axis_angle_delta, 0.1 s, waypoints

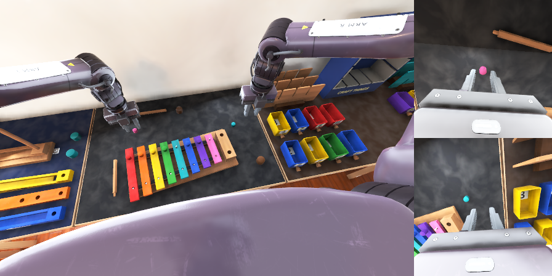R 485 -260 862, 0 0 -100, -10 -100 0, 30. L 551 222 796, 0 0 -100, 16 -99 0, 33. Base. Camera 122 -13 1368, 48 -9 -87, -19 -98 0

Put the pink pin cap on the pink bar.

right position: 0.0 0.0 0.0; rotation: -0.92 -0.35 -0.18 0.3
left position: 0.1 -0.1 -0.7; rotation: -0.97 0.08 -0.21 0.4
base: 0.0 0.0 0.0
